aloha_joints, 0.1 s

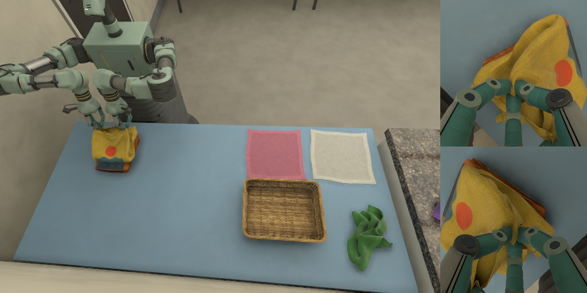R joints 110 27 -96 137 -125 104 75, 383 -87 950, 31 0 -95, -95 -4 -31, 0, tips 0 -8 147, 6 5 148, -5 5 148. L joints 108 19 -94 133 -126 106 83, 380 41 950, 31 0 -95, 95 4 31, 2, tips 0 8 148, 9 -6 148, -8 -5 148. Torso joints 282. Base. Camera 969 612 1835, -49 -10 -87, -8 99 -7
[1.890, 0.334, -1.634, 2.317, -2.198, 1.845, 1.440, 0.02, 0.000, 0.008, 0.148, 0.009, -0.006, 0.148, -0.008, -0.005, 0.148, 1.913, 0.478, -1.669, 2.387, -2.182, 1.807, 1.306, 0.00, 0.000, -0.008, 0.147, 0.006, 0.005, 0.148, -0.005, 0.005, 0.148, 0.282, 0.000, 0.000, 0.000]

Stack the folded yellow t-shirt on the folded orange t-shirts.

[1.886, 0.333, -1.635, 2.317, -2.196, 1.845, 1.441, 0.35, 0.000, -0.026, 0.121, -0.032, 0.018, 0.107, 0.031, 0.018, 0.107, 1.910, 0.478, -1.668, 2.390, -2.180, 1.806, 1.308, 0.36, 0.000, 0.025, 0.122, -0.033, -0.019, 0.107, 0.032, -0.019, 0.107, 0.282, 0.000, 0.000, 0.000]
